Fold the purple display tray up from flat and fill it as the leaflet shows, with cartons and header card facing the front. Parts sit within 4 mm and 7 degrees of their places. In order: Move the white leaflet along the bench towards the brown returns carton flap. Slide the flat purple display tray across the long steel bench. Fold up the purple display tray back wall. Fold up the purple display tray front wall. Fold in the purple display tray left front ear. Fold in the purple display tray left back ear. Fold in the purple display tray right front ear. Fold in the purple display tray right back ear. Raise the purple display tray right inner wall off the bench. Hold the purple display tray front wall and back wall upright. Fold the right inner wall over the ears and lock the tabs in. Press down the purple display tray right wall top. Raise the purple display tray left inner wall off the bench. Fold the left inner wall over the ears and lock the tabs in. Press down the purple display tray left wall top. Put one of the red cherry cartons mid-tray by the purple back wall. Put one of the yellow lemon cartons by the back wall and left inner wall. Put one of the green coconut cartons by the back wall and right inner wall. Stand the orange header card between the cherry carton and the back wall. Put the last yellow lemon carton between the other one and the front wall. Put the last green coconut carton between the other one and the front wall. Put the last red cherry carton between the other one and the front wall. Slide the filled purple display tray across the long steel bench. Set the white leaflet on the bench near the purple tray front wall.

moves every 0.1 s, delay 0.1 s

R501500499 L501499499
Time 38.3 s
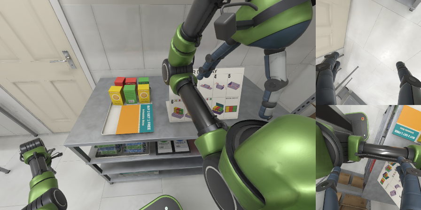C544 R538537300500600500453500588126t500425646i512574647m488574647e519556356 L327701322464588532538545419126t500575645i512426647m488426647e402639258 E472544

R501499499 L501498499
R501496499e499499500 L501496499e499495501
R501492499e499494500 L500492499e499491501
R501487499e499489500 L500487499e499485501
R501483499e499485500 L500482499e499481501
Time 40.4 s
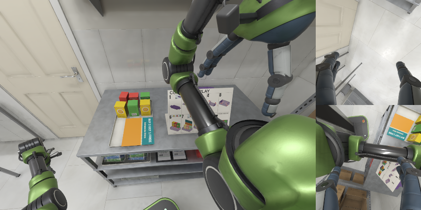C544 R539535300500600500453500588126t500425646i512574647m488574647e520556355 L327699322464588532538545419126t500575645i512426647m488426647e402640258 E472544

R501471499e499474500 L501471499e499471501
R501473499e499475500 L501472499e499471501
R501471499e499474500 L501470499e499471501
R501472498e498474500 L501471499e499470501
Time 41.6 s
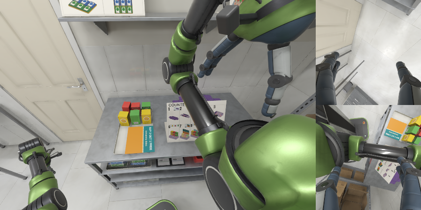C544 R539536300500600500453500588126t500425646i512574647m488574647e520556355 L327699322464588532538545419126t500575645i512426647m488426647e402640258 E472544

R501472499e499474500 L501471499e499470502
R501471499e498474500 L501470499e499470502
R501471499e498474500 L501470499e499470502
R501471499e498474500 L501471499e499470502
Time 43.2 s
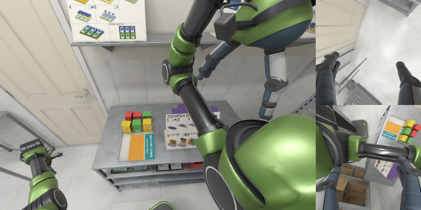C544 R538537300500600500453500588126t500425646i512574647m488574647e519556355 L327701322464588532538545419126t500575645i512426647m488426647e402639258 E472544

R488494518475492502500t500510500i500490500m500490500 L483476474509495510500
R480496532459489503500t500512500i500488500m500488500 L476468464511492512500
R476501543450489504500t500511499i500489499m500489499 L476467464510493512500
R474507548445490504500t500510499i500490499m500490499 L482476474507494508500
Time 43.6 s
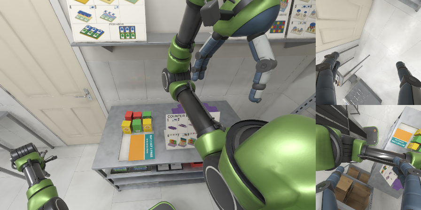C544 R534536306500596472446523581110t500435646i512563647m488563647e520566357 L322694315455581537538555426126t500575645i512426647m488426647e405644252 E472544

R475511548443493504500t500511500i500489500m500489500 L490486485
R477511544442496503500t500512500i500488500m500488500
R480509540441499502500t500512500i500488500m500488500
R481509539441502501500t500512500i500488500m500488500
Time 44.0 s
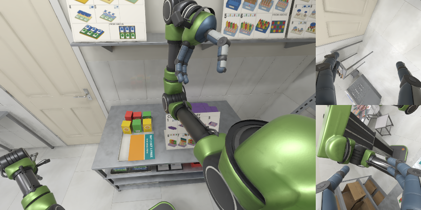C544 R526538319501561421439563548084t500449645i512550647m488550647e521595352 L318690310449577539538560430126t500575645i512426647m488426647e406647247 E472544

R480510541441504501500t500512500i500488500m500488500
R479514545441507500500t500512500i500488500m500488500
R477517547441509499500t500512500i500488500m500488500
R474522546442512498500t500503500i500497500m500497500
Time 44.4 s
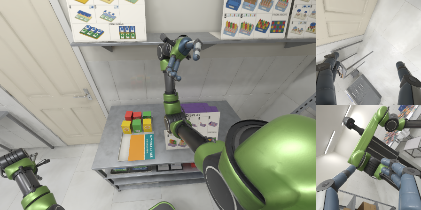C544 R519540332497500400440580502056t500463646i512536647m488536647e524620341 L318690310449577539538560430126t500575645i512426647m488426647e406647247 E472544

R471525544442514497500t500512497i500491498m500491498
R465528543443516494500t500502500i500499500m500499500
R460530544444517491500t500511498i500492499m500492499
R453534548446518487500t500499501i500499501m500499501 L501499499
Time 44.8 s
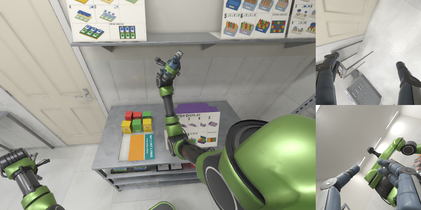C544 R509546347482442421440571462041t500471645i512529646m488529646e528642322 L318690310449577539538560430126t500575645i512426647m488426647e406647247 E472544

R447538551449518484500t500506499i500495499m500495499
R442539554453518480500t500496502i500501501m500501501
R438537554457517477500t500497501
R435535553462516474500
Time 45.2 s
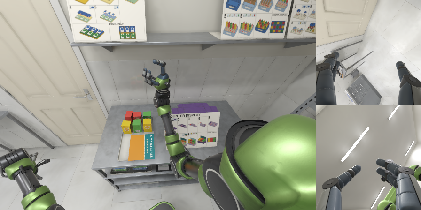C544 R491557365458415468441553438036t500474645i512527646m488527646e531654303 L318690310449577539538560430126t500575645i512426647m488426647e406647247 E472544

R433534551466515473500i500501500m500501500
R432537547470513471500
R432540543473511469500
R432546538475508467500
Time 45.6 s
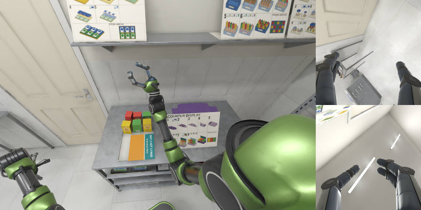C544 R469569383432427507445545429040t500471646i512528647m488528647e531657296 L318690310449577539538560430126t500575645i512426647m488426647e406647247 E472544

R433549533477506466500
R435553526479504465500
R437556520481503465500
R440558514483501464500
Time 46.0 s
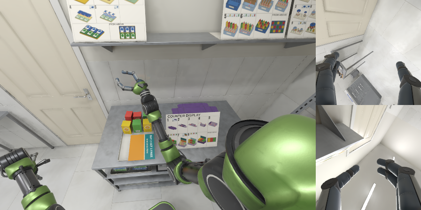C544 R447586394412461527457544421040t500471646i512528647m488528647e527656297 L318690310449577539538560430126t500575645i512426647m488426647e406647247 E472544

R442559508485498463500
R445561500486496461500
R447562494486494459500
R452565486487492456500
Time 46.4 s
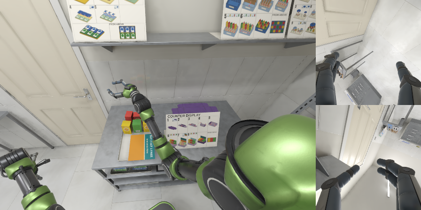C544 R428607396404503528476544413040t500471646i512528647m488528647e522653301 L318690310449577539538560430126t500575645i512426647m488426647e407647247 E472544

R458566480488490454500
R469565476491489451500
R480562474493488449500
R495556474495489447500
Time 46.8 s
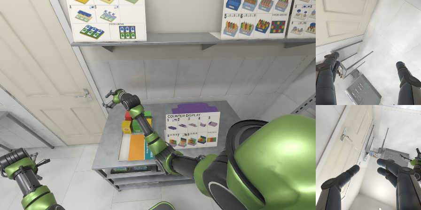C544 R415630390416552516506538408040t500471646i512528647m488528647e513648305 L318690310449577539538560430126t500575645i512426647m488426647e407647247 E472544

R508549475496489446500
R522540474496490445500
R532531473496491446500
R536522472496492452500
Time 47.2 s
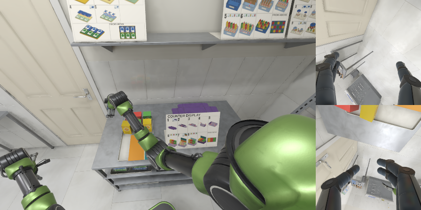C544 R418647382458591505535521409040t500471646i512528647m488528647e503641309 L318690310449577539538560430126t500575645i512426647m488426647e407647247 E472544

R535514473496493461500
R526508480497495475500
hold
R507501496499499495500
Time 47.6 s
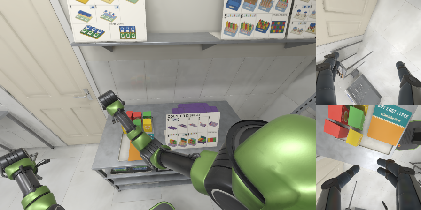C544 R429652375497600500546502411040t500471646i512528647m488528647e497637308 L318690310449577539538560430126t500575645i512426647m488426647e407647247 E472544

hold
hold
hold
hold
R502499499
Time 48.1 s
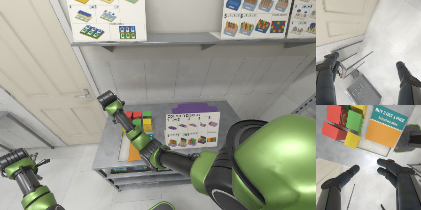C544 R430652374500600500547500412040t500471646i512528647m488528647e496637308 L318690310449577539538560430126t500575645i512426647m488426647e407647247 E472544

R503499499 L502497499
hold
R503499499
hold
hold
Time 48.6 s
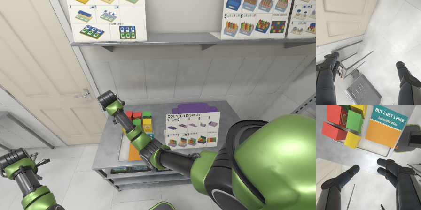C544 R430652374500600500547500412040t500471646i512528647m488528647e496637308 L318689310449577539538560430126t500575645i512426647m488426647e407647247 E472544

hold
B499497498
B497489491
B494477480
B490465469
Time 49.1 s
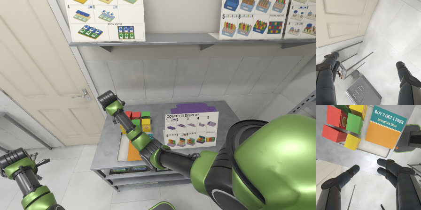C544 R431652374501600500547500412040t500471646i512528647m488528647e497637309 L319690311450577539538560430126t500575645i512426647m488426647e408647247 E472544

B487454460
B484446453
B482439447
B480436443
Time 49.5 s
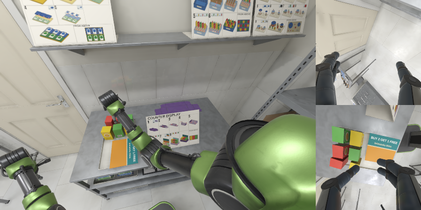C544 R431652374500600500547500412040t500471646i512528647m488528647e493637307 L319689310449577539538560430126t500575645i512426647m488426647e405647244 E472544

L500499497 B480434442
B480436444
B482440447
B484446452
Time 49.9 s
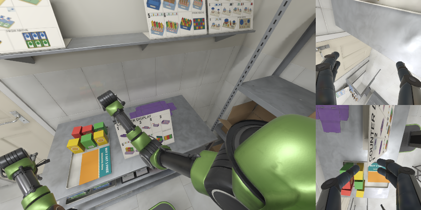C544 R430652373500600500547500412040t500471646i512528647m488528647e491637306 L318689310449577538538560430126t500575645i512426647m488426647e403647243 E472544

B487454459
B490464468
B493476478
B497488489
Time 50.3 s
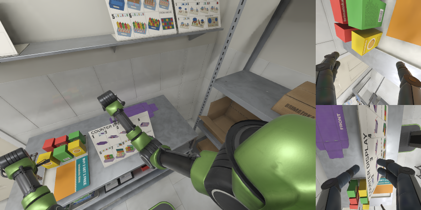C544 R429652374499600499547500412040t500471646i512528647m488528647e492637307 L317689310449577538538560429126t500575645i512426647m488426647e403647245 E472544

hold
hold
hold
hold
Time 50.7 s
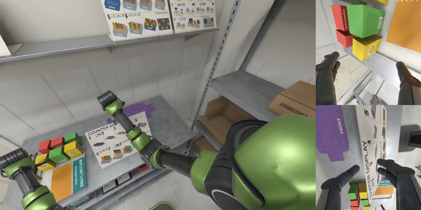C544 R430652374500600500547500412040t500471646i512528647m488528647e497637308 L318690310449577538538560430126t500575645i512426647m488426647e407647247 E472544

hold
E501500
E514504
E542510
